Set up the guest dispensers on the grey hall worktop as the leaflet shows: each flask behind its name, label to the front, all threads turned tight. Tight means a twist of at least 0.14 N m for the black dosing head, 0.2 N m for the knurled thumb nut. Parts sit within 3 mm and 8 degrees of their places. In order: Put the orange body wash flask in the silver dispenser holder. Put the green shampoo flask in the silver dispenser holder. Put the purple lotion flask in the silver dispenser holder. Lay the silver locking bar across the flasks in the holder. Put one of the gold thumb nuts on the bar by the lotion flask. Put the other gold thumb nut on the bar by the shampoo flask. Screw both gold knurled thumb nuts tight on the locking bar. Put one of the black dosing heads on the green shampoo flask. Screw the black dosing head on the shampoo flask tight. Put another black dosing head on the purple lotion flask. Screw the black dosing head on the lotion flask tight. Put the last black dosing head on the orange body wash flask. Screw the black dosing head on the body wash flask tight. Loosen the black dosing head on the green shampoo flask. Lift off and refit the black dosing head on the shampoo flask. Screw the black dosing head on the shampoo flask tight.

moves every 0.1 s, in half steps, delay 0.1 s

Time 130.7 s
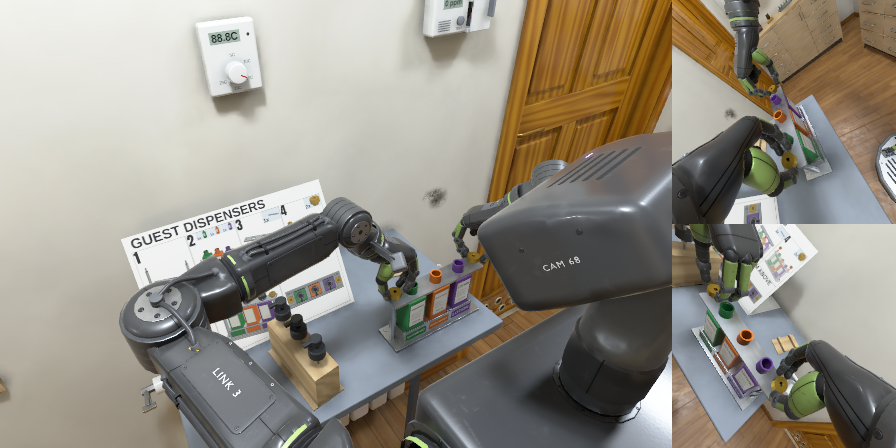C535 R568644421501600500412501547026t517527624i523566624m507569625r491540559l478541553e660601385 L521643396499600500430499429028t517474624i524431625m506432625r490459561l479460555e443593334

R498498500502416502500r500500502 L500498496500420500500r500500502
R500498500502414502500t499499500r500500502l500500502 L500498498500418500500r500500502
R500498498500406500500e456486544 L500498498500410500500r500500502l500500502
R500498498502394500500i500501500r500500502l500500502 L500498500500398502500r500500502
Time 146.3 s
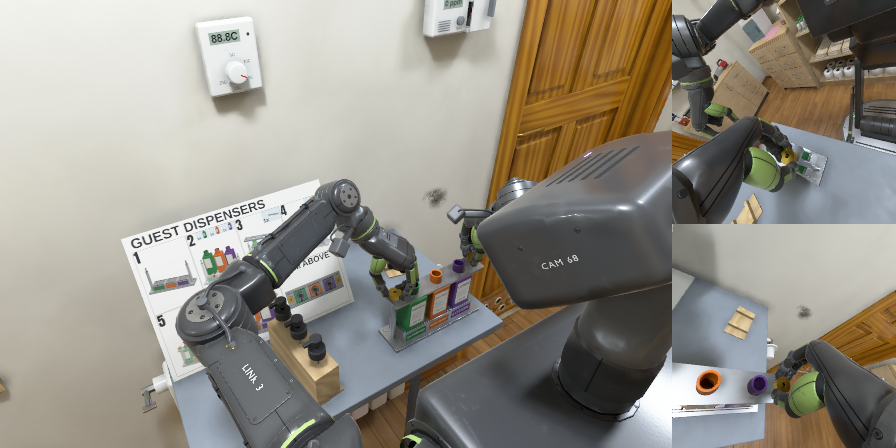C535 R566646422499600500505500600017t516530624i523560624m506563624r490542557l478541551e642598400 L520646398502600501404501528014t521466623i524432626m504443624r490458557l478458551e456609346

R499496494500504498500t501497500i500505500m501504500 L499494490498504504500t498505500i500498499m500493500
R499492494500464500500t501497500i500505500m500504500 L499490490498466504500t498506500i500496499m500492500l501500501
R501488494502428502500m500503500 L499488490500432504500t497506500i500498500m501491500r499500503l501502503e451484463
R501488494502406502500t499497500i500502500r500500502l501500502 L501488492500410502500m501492501r499501504l501501505e442478452
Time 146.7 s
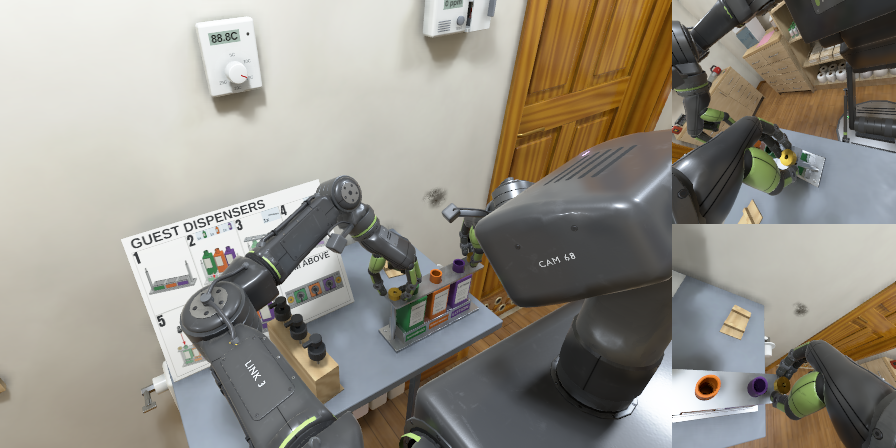C535 R566645421501600499483501599025t517527624i523565624m507568625r490541557l478540552e647599396 L520645397500600500400500508027t518473623i524429625m504433624r491459558l479460552e452608343

R502490496502404502500i500503501r500498503l501498503 L503492494500406500500t497503501i500501500m502494501l500501504
R500494498502408504500r500499506l501499505 L500496498500412500500i500502500m502498501r500499504e462450460
R500498500502412504500m500501501 L500502498500416500500m501501501r500499503l500500502
R500496500502414502500t499499501l500500503 L500500496500418500500r500499503
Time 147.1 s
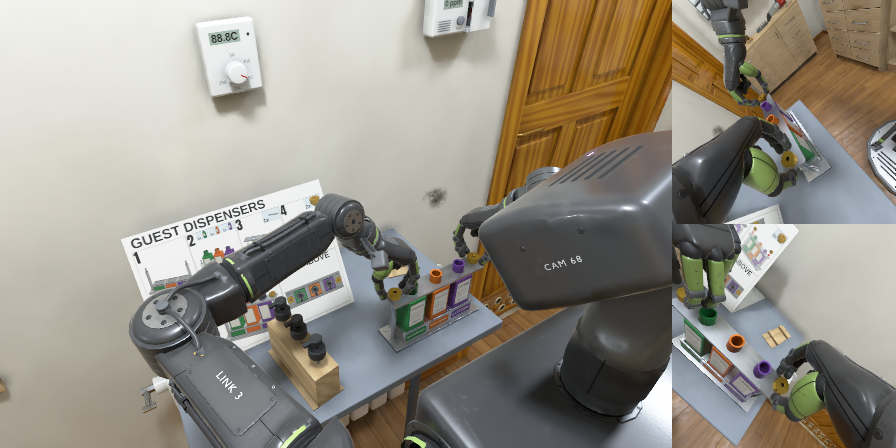C535 R567645421501600499423501564029t516525624i523568625m507569625r491540563l479539557e659602386 L520644397499600500417499444031t516476624i524430626m506429626r490459563l478461557e443598335

R500496500502418502500i500501500r500500502 L500496496502420498500m500501500r500500502l500500502
R500498498502418502500r500500502l500500502 L498498496502420500500e512446501
R500498498502416502500 L500498496500420500500r500501501l500500502
R502496500502412502500 L502498498500418500500
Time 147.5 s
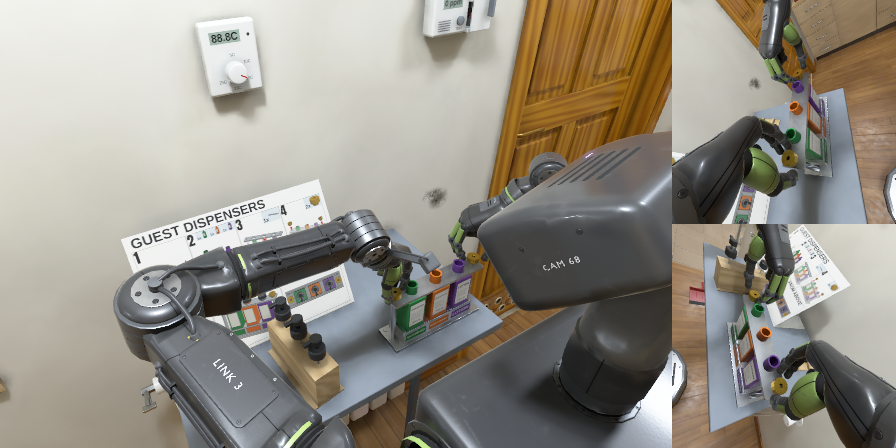C535 R567645421500600500400500506030t515524625i523569625m507570626r490540565l479539559e657602388 L520644396500600500464500407031t515476624i524431626m506430626r490459565l478461559e445588335

R500498498500402500500 L502498498500408500500
R498498498502392500500e434492558 L500498500500396500500e570468551
R498500500502386500500 L500500500502390500500
R500504500502388500500t500506500i500497501m500495500 L500502498502392502500t500495500i500506500m500505500
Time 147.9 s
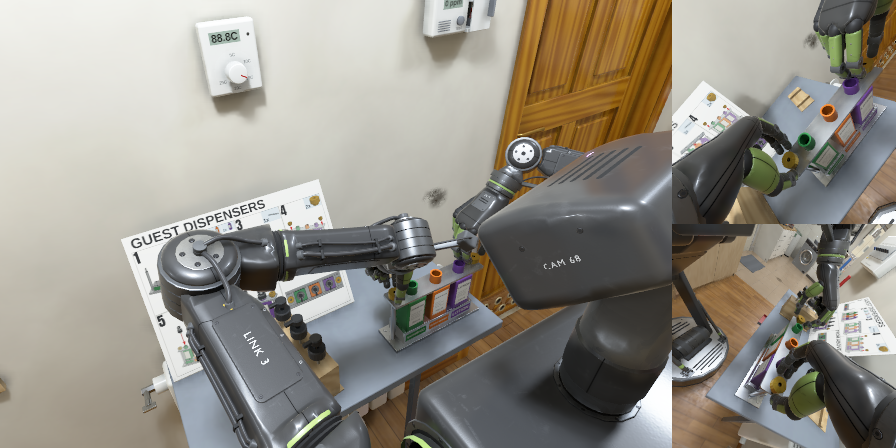C535 R567645422500600500425500433030t515524625i523569625m506568625r490540566l479539560e644601399 L521644397501600500537500407031t515476624i524431626m506430626r490460566l478461560e459582345

R500510496500412500500i500496500m500495500 L500506496500416502500m500506500
R499512494500444498500t500506500i500495500m500496501e453498526 L500510496498446502500t500495500i500506500m500506500e550502527
R499508494502486496500t500502499i500498499m499500500 L498506496498486502500t500498499i499502499m500501499
R500504496502526496500t501509497i500496499m500498499r500500499l500501499 L498500496500524500500t501491497i499504498m500503498r500500499l501500498
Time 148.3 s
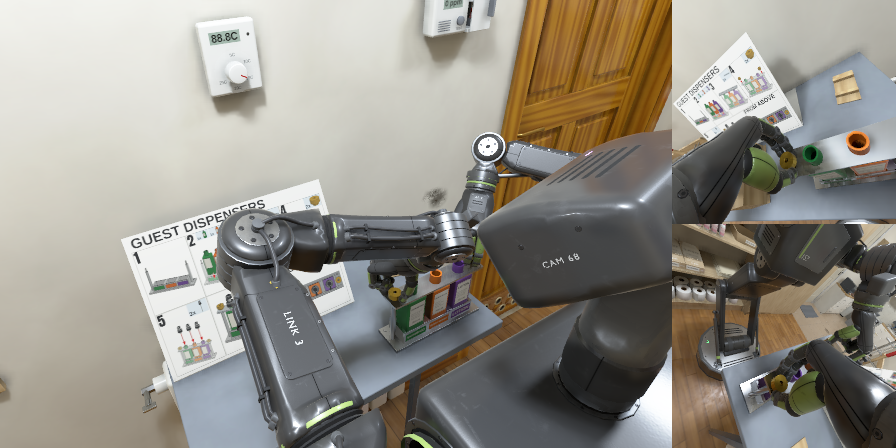C535 R567646422499600499460499408020t515529625i523565625m506562625r490540566l479539560e635601405 L521646397500600500571500430021t515473625i524437626m506436625r490460566l478461560e469582351

R500504496500568498500t502519494i499492498m500494497r500500497l501500497 L498500496500564500500t501483495i499507498m500506497r500500497
R500504496500600498500t504525491i499490497m499491496l501500497 L498500496498594500500t501479493i498511497m499508497l501500497
R498504498500614498500m498490496r500500497l501500497 L499500494498608498500t501477492i498512496m499508496r500500497e415514446
R494506499500618496500t512526491m497488496r500500497l500500497 L496500496498610498500i498513495r500500497l501500497
